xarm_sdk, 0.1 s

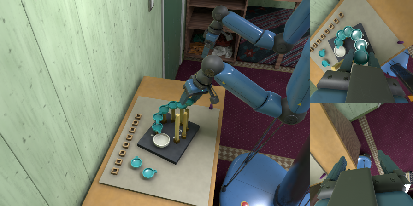R 524 -200 153, 17 0 -98, 0 -100 0, 94. L 448 251 199, 37 -7 -93, -61 -77 -18, 44. Camera 175 1003 935, 36 -63 -69, -88 -47 -3
right.set_servo_cartesian([523.5, -200.4, 153.0, -179.8, -10.0, 0.2])
right.set_gripper_position(850)
left.set_servo_cartesian([447.9, 251.3, 198.7, -168.9, -19.0, -42.0])
left.set_gripper_position(397)

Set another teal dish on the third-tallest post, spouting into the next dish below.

right.set_servo_cartesian([523.4, -200.2, 153.1, -179.8, -10.0, 0.2])
left.set_servo_cartesian([446.9, 257.5, 187.4, -168.9, -19.1, -42.0])
left.set_gripper_position(308)
